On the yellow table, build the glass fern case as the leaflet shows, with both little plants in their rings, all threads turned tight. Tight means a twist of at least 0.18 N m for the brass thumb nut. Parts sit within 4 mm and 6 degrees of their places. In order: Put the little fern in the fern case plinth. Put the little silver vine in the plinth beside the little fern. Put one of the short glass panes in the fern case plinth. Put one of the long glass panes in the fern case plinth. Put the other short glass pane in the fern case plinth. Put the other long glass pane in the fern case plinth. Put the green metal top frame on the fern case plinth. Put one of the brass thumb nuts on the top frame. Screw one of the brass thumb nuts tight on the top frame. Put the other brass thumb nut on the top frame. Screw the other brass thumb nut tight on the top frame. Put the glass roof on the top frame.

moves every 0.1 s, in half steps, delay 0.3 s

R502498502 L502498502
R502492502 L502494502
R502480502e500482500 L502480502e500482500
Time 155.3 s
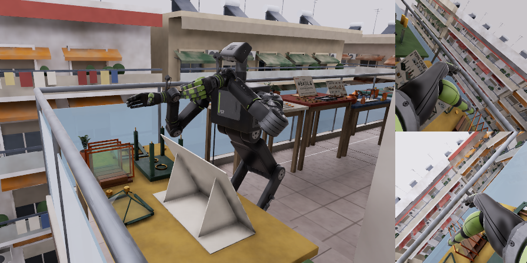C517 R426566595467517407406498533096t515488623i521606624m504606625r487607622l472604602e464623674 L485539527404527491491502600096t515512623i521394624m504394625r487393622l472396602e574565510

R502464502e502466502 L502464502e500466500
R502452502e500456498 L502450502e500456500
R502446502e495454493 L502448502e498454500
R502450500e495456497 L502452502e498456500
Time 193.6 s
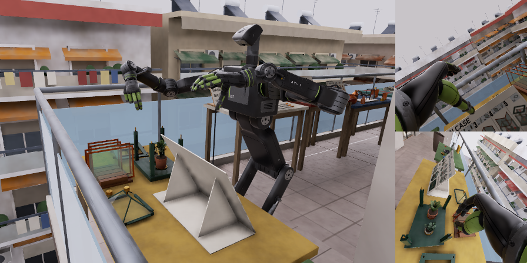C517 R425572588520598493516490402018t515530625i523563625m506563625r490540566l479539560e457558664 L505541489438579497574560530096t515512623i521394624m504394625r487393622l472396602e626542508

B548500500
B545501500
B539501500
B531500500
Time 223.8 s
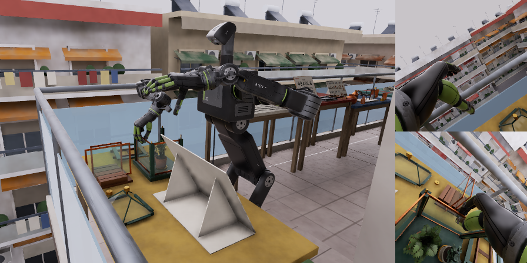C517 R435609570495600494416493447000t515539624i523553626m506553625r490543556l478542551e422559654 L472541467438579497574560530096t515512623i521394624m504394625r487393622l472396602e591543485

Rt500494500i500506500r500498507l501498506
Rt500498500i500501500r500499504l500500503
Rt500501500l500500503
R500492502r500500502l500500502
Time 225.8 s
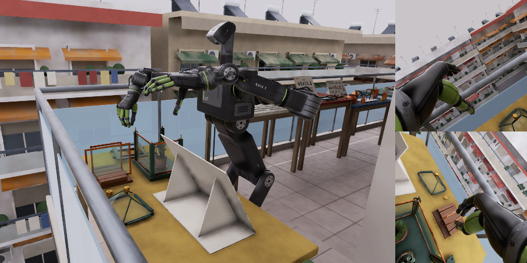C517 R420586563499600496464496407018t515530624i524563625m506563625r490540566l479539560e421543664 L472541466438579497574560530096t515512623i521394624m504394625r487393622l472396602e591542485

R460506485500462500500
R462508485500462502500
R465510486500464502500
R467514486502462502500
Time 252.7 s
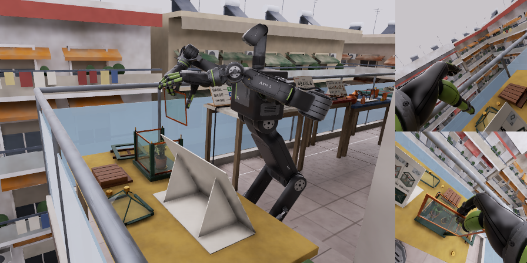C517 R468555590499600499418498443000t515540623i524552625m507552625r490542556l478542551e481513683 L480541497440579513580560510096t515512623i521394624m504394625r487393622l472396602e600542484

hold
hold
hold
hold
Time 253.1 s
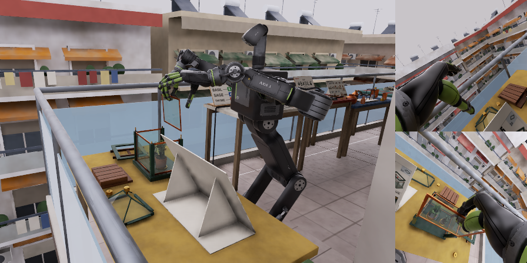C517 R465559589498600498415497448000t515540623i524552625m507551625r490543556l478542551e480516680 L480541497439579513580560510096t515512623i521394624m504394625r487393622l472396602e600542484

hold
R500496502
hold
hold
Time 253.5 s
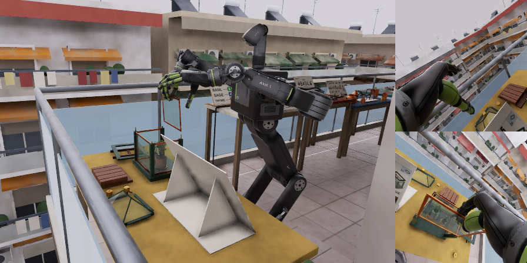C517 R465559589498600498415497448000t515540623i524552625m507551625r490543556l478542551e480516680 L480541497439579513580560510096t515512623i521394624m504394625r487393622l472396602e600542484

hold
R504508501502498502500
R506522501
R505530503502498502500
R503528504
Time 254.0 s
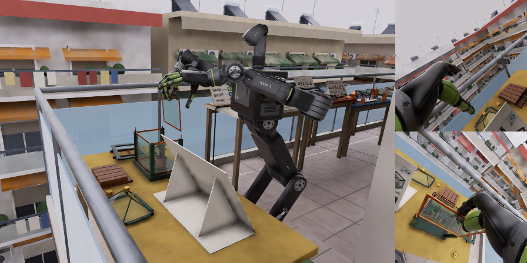C517 R465560589498600498415497448000t515540623i524552625m507551625r490543556l478542551e480516680 L480541497439579513580560510096t515512623i521394624m504394625r487393622l472396602e600542484

R496518501
R491506498
hold
R500498500
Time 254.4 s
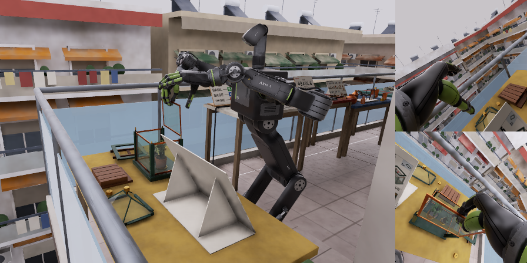C517 R466566589497600500416498447000t515540623i524552625m507551625r490543556l478542551e479518679 L480541497439579513580560510096t515512623i521394624m504394625r487393622l472396602e600542484

hold
hold
hold
hold
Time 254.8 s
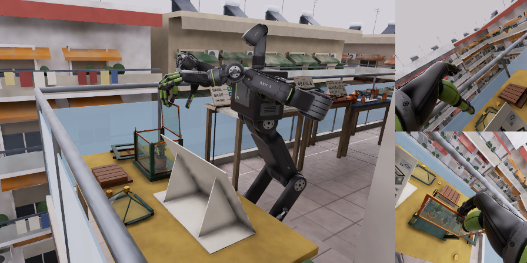C517 R464567588497600500416497447000t515540623i524552625m507551625r490543556l478542551e478519679 L480541497439579513580560510096t515512623i521394624m504394625r487393622l472396602e600542484

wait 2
R503498504
R503500504
R501502504
R501502504
R502502502
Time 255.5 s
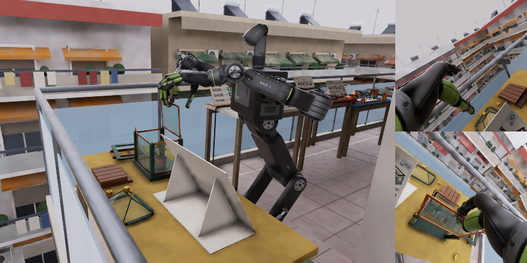C517 R465567588497600500416497447000t515540623i524552625m507551625r490543556l478542551e478519678 L480541497439579513580560510096t515512623i521394624m504394625r487393622l472396602e600542484

R504502501
R504500499
R500500502
R499502506
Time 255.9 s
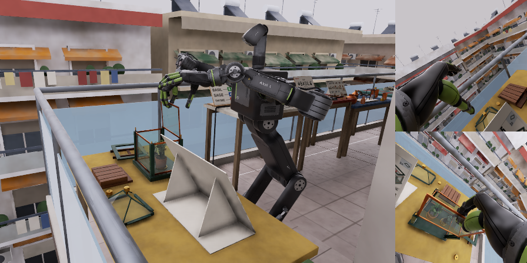C517 R464568588497600500415497447000t515540623i524552625m507551625r490543556l478542551e478520679 L480541497439579513580560510096t515512623i521394624m504394625r487393622l472396602e600542484

R500502508498500498500
R499500506
R499498504498500498500
R501496504
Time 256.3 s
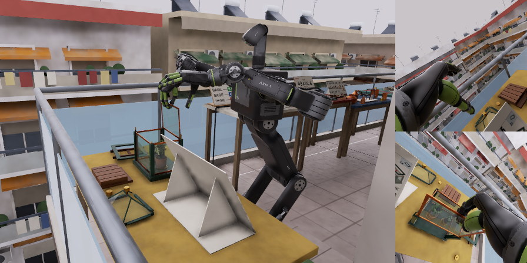C517 R465569588497600500416497447000t515540623i524552625m507551625r490543556l478542551e478520678 L480541497439579513580560510096t515512623i521394624m504394625r487393622l472396602e600542484

hold
hold
R503518504498500502500e498506500
R505544505e496518499
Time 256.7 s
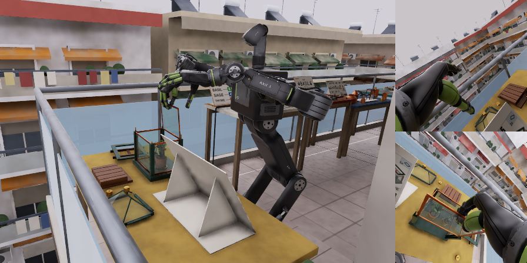C517 R464570589498600499415498447000t515540623i524552625m507551625r490543556l478542551e478521680 L480541497439579513580560510096t515512623i521394624m504394625r487393622l472396602e600542484

R505562505498500502500e492532502
R505570505496500503500e492538500
R506586501496498503500t507540476m498480487e491546498
R500580500497500505500e493546495
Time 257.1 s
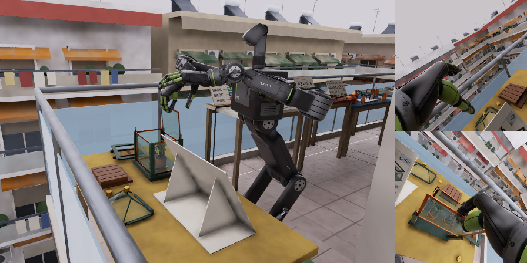C517 R464574589497600498415496447000t515540623i524551625m507551625r490543556l478542551e478523680 L480541497439579513580560510096t515512623i521394624m504394625r487393622l472396602e600542484

R498576502e493546497
R499572504497500505500e495546497
R501568504497500505500e497542494
R500556502497500505500
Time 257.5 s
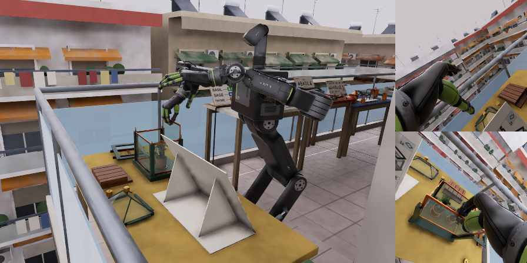C517 R466592590494600496416493446000t514539623i523550624m506550625r490543556l478542551e476532680 L480541497439579513580560510096t515512623i521394624m504394625r487393622l472396602e599542484

R500540502
R498522502
R498508502
R498502502
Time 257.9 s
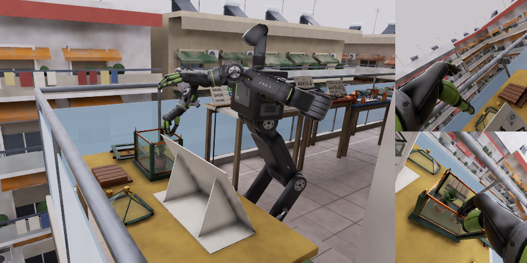C517 R466607590492600495416490446000t515539623i523550625m506550625r490543556l478542551e475541679 L480541497440579513580560510096t515512623i521394624m504394625r487393622l472396602e600542484

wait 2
Rt502522490i497491495m499490494
Rt500501500i500499500m500499500
R498500500t500498500i500502500m501502500
R498496502t501496500i501504500m502504500
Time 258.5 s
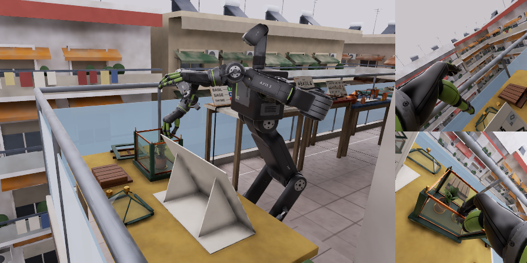C517 R466608590491599494416490446000t515539623i523550625m506550625r490543556l478542551e475543679 L480541497439579513580560510096t515512623i521394624m504394625r487393622l472396602e600542484

R499476504t501491500i501514501m500513500r500499502l500499501
R499448504t501478499i500519500m500525500r500499504l500500503
R493422507500502500500t501468500i501531501m500530501l500499504e504448509
R481410516502502498500t500469500i500533500m500531501r500499506
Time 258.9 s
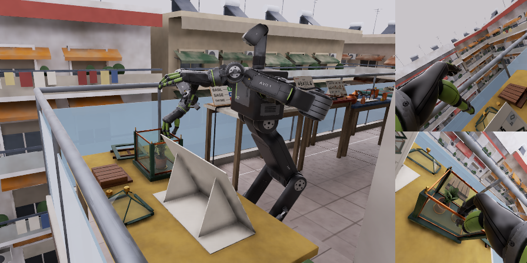C517 R466608590491599494416490446002t514535624i523552624m506552625r490543556l478542551e475543679 L480541497439579513580560510096t515512623i521394624m504394625r487393622l472396602e600542484

R455420531501502496500t500480500i500525500m500522500l501498505
R431444544501504496500r500499505l501498503
R415476553501506496500t500498500r500499503l501499503
R411506556502504498500r500500502
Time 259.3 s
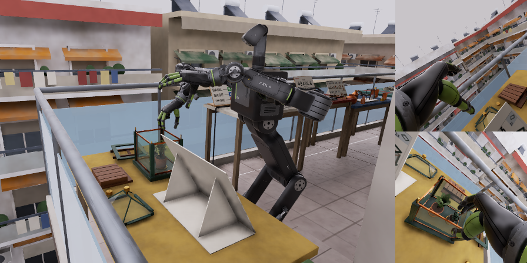C517 R463593591492600495416490447063t515506624i524583626m506583626r490541561l478541555e476533682 L480541497439579513580560510096t515512623i521394624m504394625r487393622l472396602e600543484

R415528553502504498500r500500501l500500501e508514529
R418536551502504498500l500500501e507514523
R420544550e503522514
R422552550502504500500
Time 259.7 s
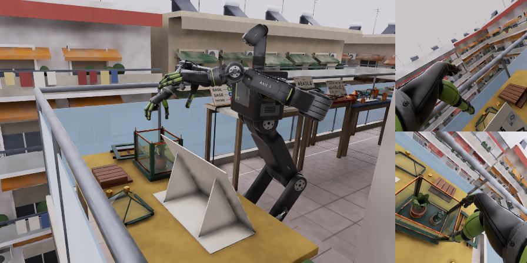C517 R446588602495600496414494450084t515497624i524596625m506596625r490540566l479539559e479532692 L480541497439579513580560510096t515512623i521394624m504394625r487393622l472396602e600543484

R426556547500506498500
R429562544500504498500
R429566544502504500500
R435568541502504500500
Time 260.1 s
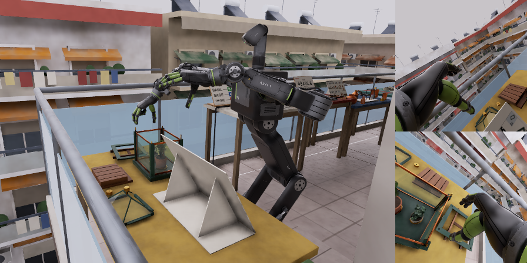C517 R430596611496600498413496451084t515497624i524596625m506596625r490540566l479539559e480536696 L480541497439579513580560510096t515512623i521394624m504394625r487393622l472396602e600542484

R438570539500504498500e493538475
R442570536500504500500e489536463
R454562527502506500500
R471546518
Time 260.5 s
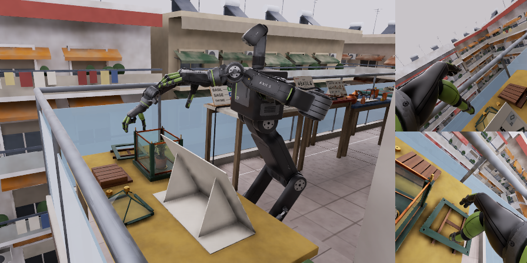C517 R413613622499600499411499455084t515497624i524596625m506596625r490540566l479539559e479544693 L480541497439579513580560510096t515512623i521394624m504394625r487393622l472396602e600542484

R487524509
R499506504
hold
hold
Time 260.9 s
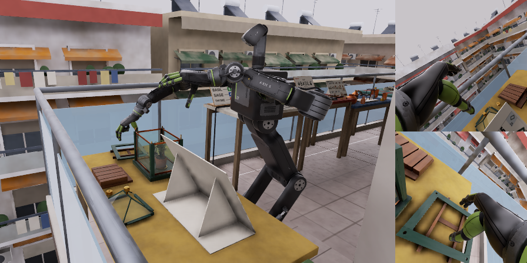C517 R402626628500600500410500457084t515497624i524596625m506596625r490540566l479539559e477551687 L480541497439579513580560510096t515512623i521394624m504394625r487393622l472396602e600542484

hold
hold
R500498500
hold
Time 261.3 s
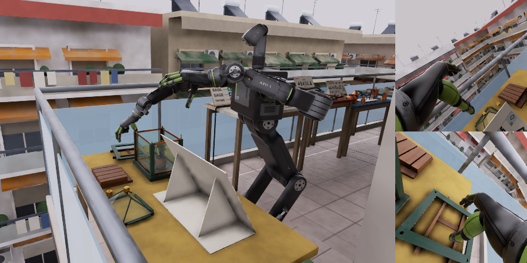C517 R402627629500600500409500458084t515497624i524596625m506596625r490540566l479539559e478552687 L480541497439579513580560510096t515512623i521394624m504394625r487393622l472396602e600542484

R502496500
hold
hold
R502498502
Ri500501500
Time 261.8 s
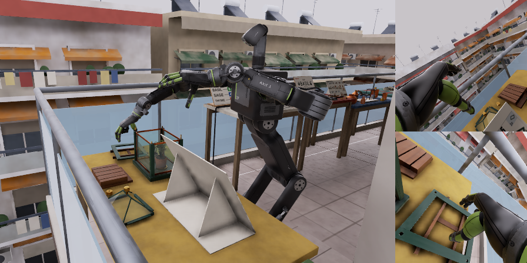C517 R402627628500600500409500458084t515497624i524596625m506596625r490540566l479539559e477552686 L480541497439579513580560510096t515512623i521394624m504394625r487393622l472396602e600542484

Rt500498500i499503500m500502500r500499505l500499501
Rt500494500i498507500m499505500r499501525l501497513
Rt500492499i497506500m499508500r497526550l499509538
Rt500493499i498506499m498508500r496555550l494541547
Rm499506500r498564530l491563531
Rr500538508l494553508
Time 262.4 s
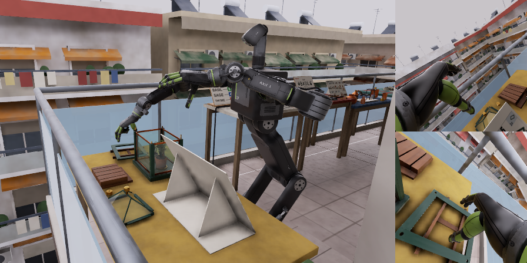C517 R402627628500600500409500458092t515493624i523602625m505599626r490538581l479536567e477552686 L480541497439579513580560510096t515512623i521394624m504394625r487393622l472396602e600542484

Rr501518498l498528495
Rr500508498l501510495
R503512504t500509501i500495501m500495500r500499499l501499501
R505536507500502498500
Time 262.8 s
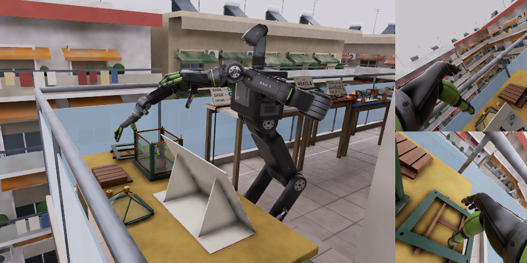C517 R402627628500600500409500457096t515488623i521605624m504606626r487599623l471593608e477552686 L480541497439579513580560510096t515512623i521394624m504394625r487393622l472396602e600542484

R506554509i500493501r500495500
R506562509i500495500m500496500r500496500
R503556507m500496500
R503546504m500496500
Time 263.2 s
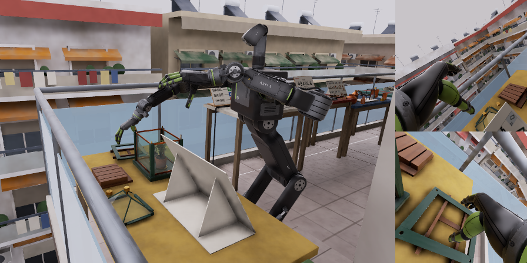C517 R402633629501600500409501458090t515496624i521601625m504602626r488600622l473597606e478554686 L480541497439579513580560510096t515512623i521394624m504394625r487393622l472396602e600542484

R503528504m500497500
R502510502
hold
hold
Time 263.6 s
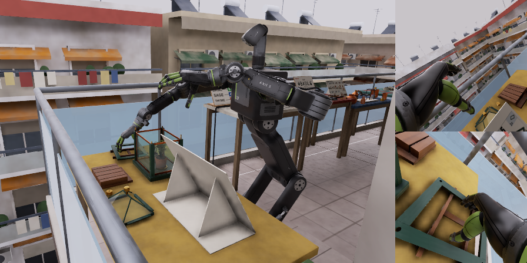C517 R403644630501600500409501458085t515497624i521596625m504598626r488597622l473597606e478562682 L480541497440579513580560510096t515512623i521394624m504394625r487393622l472396602e600542484

hold
hold
hold
R503498504
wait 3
Rt500491499i500507500m500510500r500510500l499507496
hold
Ri500508499
R502496502t500495499m500506499
